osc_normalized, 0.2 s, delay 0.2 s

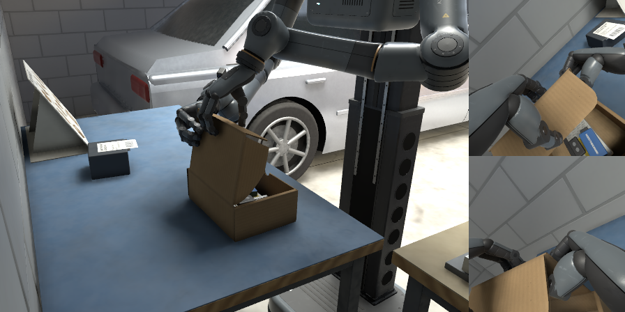R 560 4 993, 20 94 -28, 98 -21 0, 9, tips 15 23 124, 23 46 123, 6 50 124, -13 53 123. L 520 61 1021, -7 0 -100, -97 24 7, 61, tips 17 -9 124, 27 -89 125, 6 -85 124, -16 -81 121. Base. Camera 976 830 1306, -49 -79 -38, -85 53 -1

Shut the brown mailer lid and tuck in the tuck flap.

[0.000, 0.000, 0.000, 0.000, 0.000, 0.000, 1.00, 0.000, 0.000, 0.000, 0.000, 0.000, 0.000, 0.000, 0.000, 0.000, 0.000, 0.000, 0.000, 0.000, 0.000, 0.000, 0.000, 0.000, 0.000, 0.15, -0.001, 0.036, 0.001, 0.000, 0.000, 0.000, 0.000, 0.000, 0.000, 0.000, 0.000, 0.000, 0.000, 0.000, 0.000]
